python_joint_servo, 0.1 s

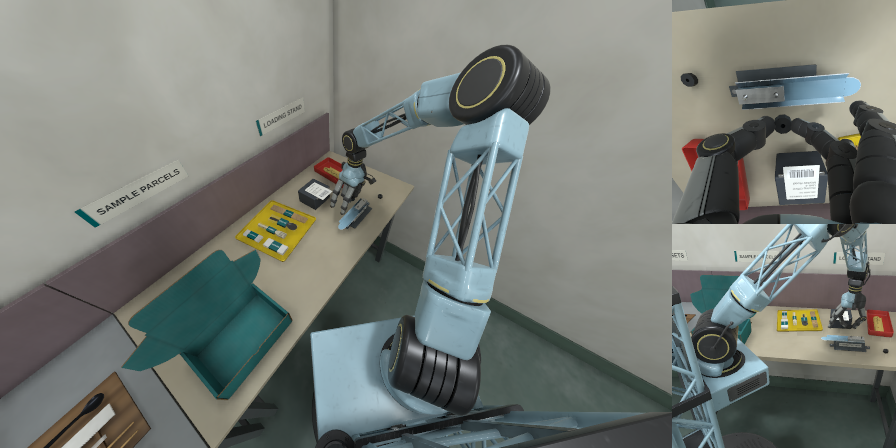R joints 29 43 41 100 -35 50 -100, 738 5 116, 0 1 -100, -61 79 0, 19, tips 0 -24 175, 30 95 176, 0 19 178, -30 95 177. Torso joints 472. Camera 16 192 819, 63 -10 -77, -15 -99 0
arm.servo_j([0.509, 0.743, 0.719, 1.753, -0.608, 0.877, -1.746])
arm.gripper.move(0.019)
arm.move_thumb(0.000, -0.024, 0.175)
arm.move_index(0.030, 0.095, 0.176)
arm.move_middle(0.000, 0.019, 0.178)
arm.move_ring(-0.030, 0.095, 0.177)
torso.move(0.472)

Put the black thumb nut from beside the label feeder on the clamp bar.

arm.servo_j([0.593, 0.778, 0.820, 1.767, -0.695, 0.912, -2.106])
arm.gripper.move(0.004)
arm.move_thumb(0.000, -0.015, 0.172)
arm.move_index(0.030, 0.094, 0.177)
arm.move_middle(0.000, 0.004, 0.173)
arm.move_ring(-0.030, 0.094, 0.177)
